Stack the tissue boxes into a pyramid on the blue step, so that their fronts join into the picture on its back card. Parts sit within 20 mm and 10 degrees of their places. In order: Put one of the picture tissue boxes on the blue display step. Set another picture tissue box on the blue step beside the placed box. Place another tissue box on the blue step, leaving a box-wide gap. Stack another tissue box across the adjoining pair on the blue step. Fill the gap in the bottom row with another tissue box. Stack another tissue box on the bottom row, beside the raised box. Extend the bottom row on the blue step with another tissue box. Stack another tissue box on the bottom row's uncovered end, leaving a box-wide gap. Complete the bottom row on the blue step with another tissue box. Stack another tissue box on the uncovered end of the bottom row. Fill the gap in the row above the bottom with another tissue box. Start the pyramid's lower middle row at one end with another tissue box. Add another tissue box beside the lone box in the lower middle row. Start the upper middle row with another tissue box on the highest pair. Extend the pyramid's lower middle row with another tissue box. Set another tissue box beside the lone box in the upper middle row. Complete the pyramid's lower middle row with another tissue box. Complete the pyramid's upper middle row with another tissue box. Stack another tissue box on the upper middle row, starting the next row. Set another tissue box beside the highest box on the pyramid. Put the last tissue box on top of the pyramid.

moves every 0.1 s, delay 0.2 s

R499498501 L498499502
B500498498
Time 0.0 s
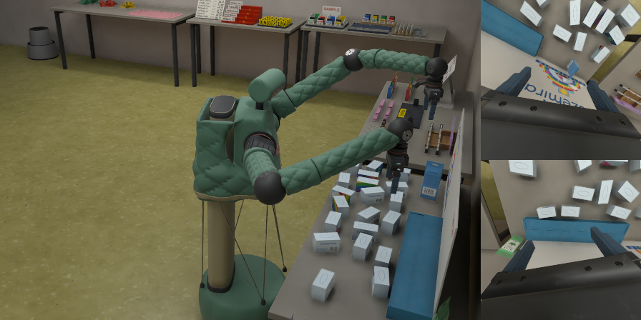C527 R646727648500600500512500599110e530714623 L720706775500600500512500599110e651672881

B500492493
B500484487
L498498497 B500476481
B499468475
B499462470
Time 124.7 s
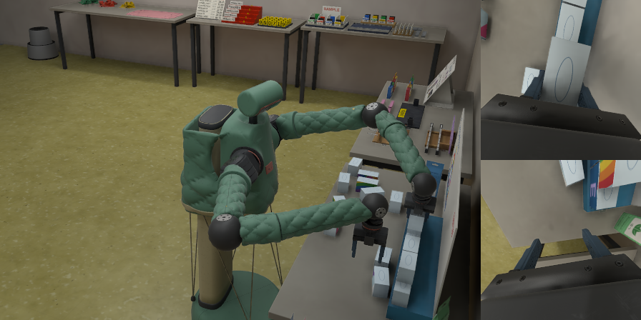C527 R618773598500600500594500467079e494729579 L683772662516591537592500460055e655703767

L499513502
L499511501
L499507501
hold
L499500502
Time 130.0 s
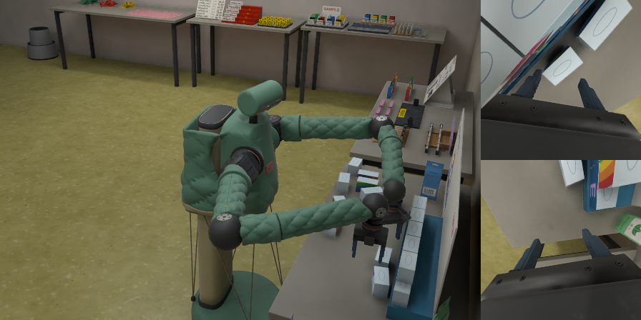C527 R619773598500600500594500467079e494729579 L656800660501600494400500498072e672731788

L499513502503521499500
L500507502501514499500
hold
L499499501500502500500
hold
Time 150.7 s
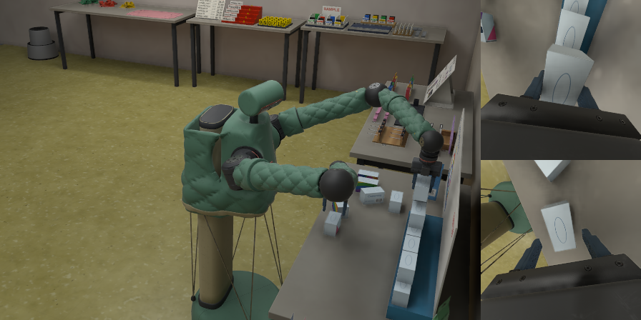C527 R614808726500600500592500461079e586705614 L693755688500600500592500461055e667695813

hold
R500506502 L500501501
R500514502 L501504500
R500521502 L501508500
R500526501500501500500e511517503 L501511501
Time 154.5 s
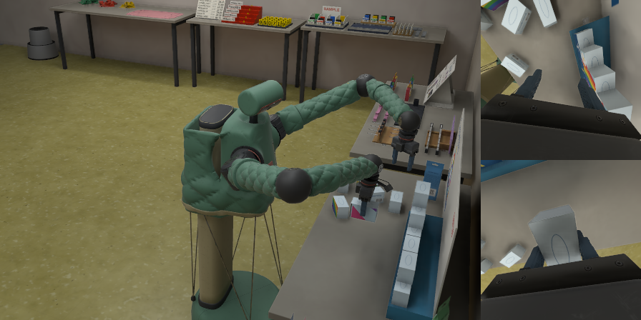C527 R638774677500600501445500416054e544695595 L686758742501600500551500414072e664703868

R532469461499547500500e504487508 L490536555500519500500
R539475465499546500500e516487512 L491536555500520500500
R545484469499546500500e526488515 L491537555500520501500
R547494474499543500500e534491517 L492536553500519501500
R547503478499539500500e539507512 L491536554501519500500
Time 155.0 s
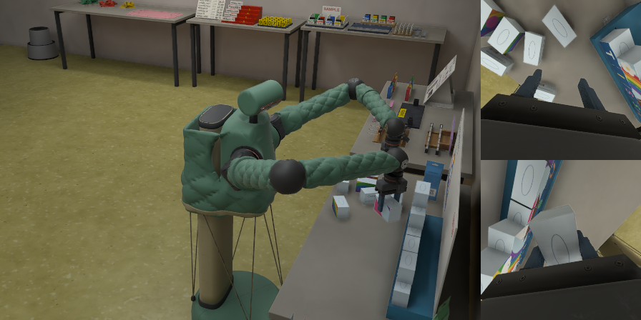C527 R656760657500600501401500485054e544688599 L681777770501600499517499401072e657717895

R540512483499532500500e538516508 L490535554501519500500
R531518487500524499500e532514508 L490535553500520500500
R518519494500514499500 L490533550500519500500
R508519497499507499500 L490532548500518500500
R502515498499503499500 L492527541500515500500
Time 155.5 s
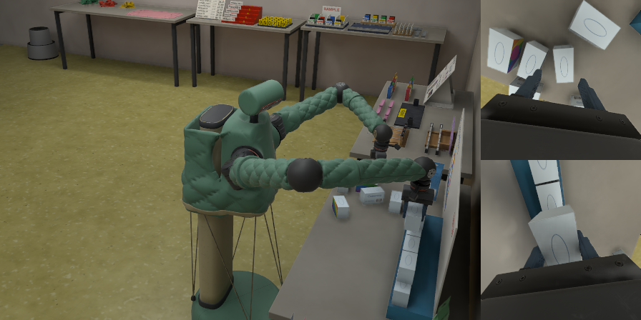C527 R675766648500600501407499537054e557691603 L677797798500600499481499402072e641732920

R499511499500501500500 L493522533500512500500e480512519
R499506499 L495515523501509500500
L497508513501505500500
L498503506
L499500501500501499500
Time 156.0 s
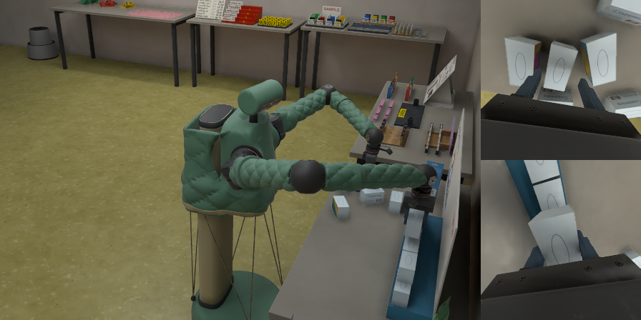C527 R676771648500600500408500540054e559693603 L674808815500600500462500408072e629739932

hold
L499498499500500500500
hold
hold
R499499499
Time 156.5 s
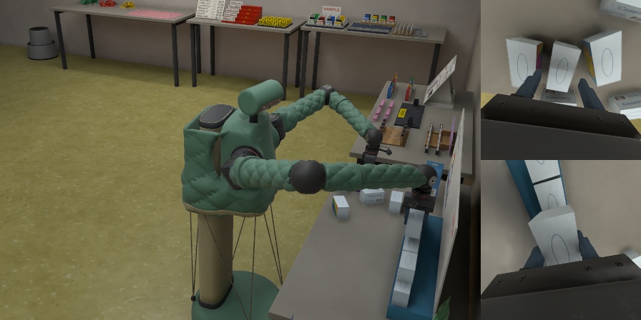C527 R676771648500600500408500539054e559692603 L675808815500600500461500408072e629739932

R498499498
R498499497 L498498498
hold
L499498498
hold
hold
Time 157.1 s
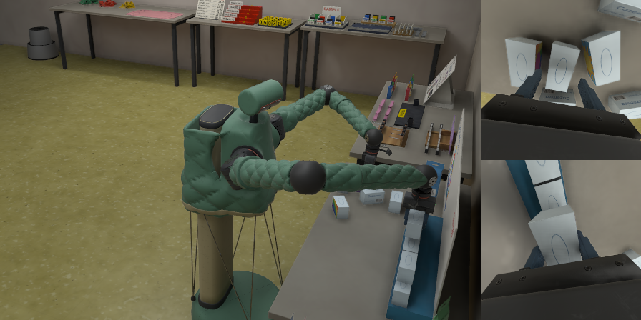C527 R676771647500600500408500540054e558693602 L675808814500600500461500408072e629739932

R501501503 L498505500
R503505506 L498513500
R504509506 L499521500
R502511503 L500526499
R500512501 L499527499
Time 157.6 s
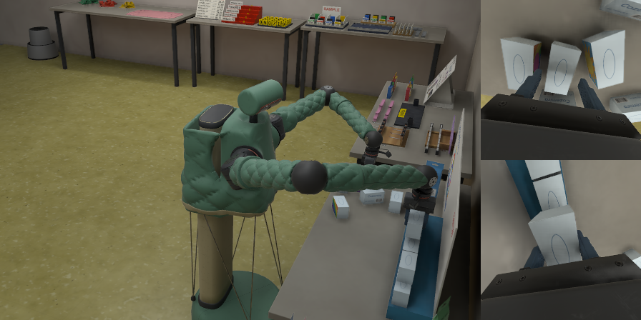C527 R677774649500600500408500539054e561693603 L675814815500600500461500408072e630740932

R498511499 L498525499
R498507499 L498518499e507502495
R498504499 L499511500
L499504500
hold
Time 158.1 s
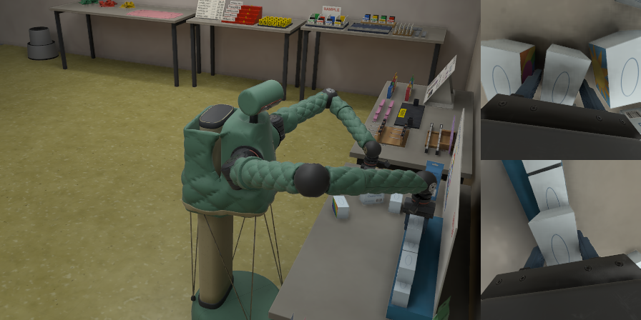C527 R677779650500600500408500539054e562696603 L675826814500600500461500408072e631743931

hold
hold
R499500499500500500525 L499498499500499500481
hold
hold
R498499500
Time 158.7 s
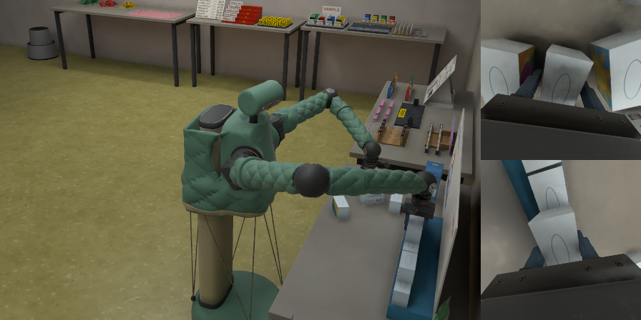C527 R678779650500600500408500539067e562696603 L675826814500600500462500407065e632743930

R498498500
hold
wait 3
R499493499 L499494500
R499486499 L499489500
R498476499 L499482499
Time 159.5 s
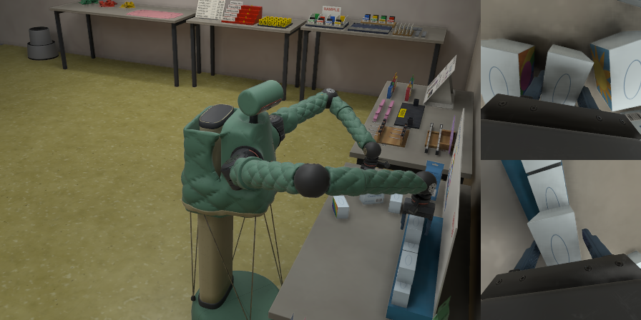C527 R677779650500600500408500539079e562696603 L675826814500600500462500407054e631743931

R496469498e500490504 L498475499
R490465495e494488502 L498467500
R482467490 L499460499
R472475484 L499457497500501500500
R465485478 L498456494500502500500
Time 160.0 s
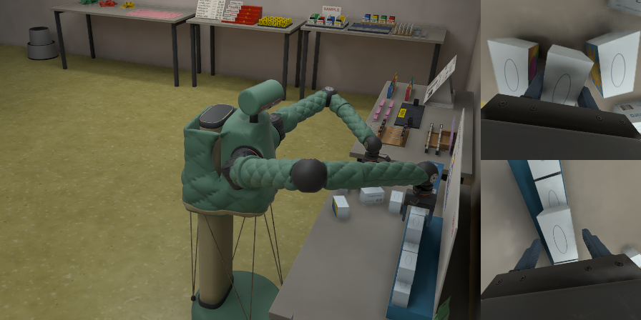C527 R674764648500600500408500540079e556690603 L675812814500600500462500407054e630740932

R456498472 L497460487501504500500
R451506469e458514479 L497464478501507500500e520483481
R448511468e454518479 L495470465500511500500e528480472
R446512468e452522479 L494473456500514500500e534479464
R446512468e451526480 L493477448500516500500e538480455
